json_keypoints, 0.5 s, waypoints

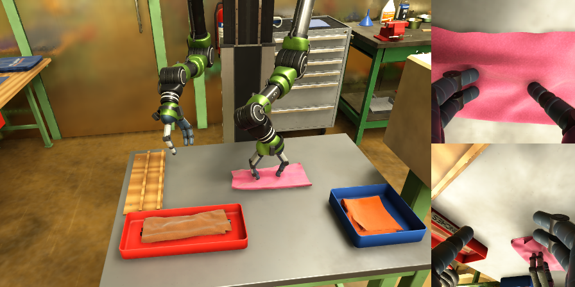R 469 -253 972, 29 24 -93, -89 43 -17, 70, tips 0 -44 145, 12 43 147, -12 43 147. L 503 40 874, 1 -2 -100, -7 100 -2, 56, tips 0 38 145, 12 -36 146, -12 -35 146. Base. Camera 1372 -87 1560, -84 -5 -54, -3 100 -4
{"right": {"points": [433.7, -282.3, 1083.2, 508.4, -272.4, 979.6, 428.8, -233.9, 964.7], "thumb": [0.0, -44.0, 145.0], "index": [11.5, 42.7, 146.7], "middle": [-11.5, 42.8, 146.6]}, "left": {"points": [502.2, 42.3, 994.3, 500.2, 77.8, 873.5, 505.6, 1.9, 875.1], "thumb": [0.0, 37.5, 145.1], "index": [11.5, -36.0, 146.2], "middle": [-11.5, -35.4, 146.2]}, "base": [0.0, 0.0, 0.000]}

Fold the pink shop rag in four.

{"right": {"points": [433.5, -282.4, 1082.4, 508.3, -272.5, 978.9, 428.4, -233.9, 963.9], "thumb": [0.0, -44.2, 145.0], "index": [11.5, 42.6, 146.7], "middle": [-11.5, 43.2, 146.6]}, "left": {"points": [502.1, 42.5, 986.3, 500.1, 77.8, 865.4, 505.7, 1.9, 867.1], "thumb": [0.0, 37.8, 145.1], "index": [11.5, -35.7, 146.2], "middle": [-11.5, -35.5, 146.1]}, "base": [-0.7, 0.2, 0.000]}
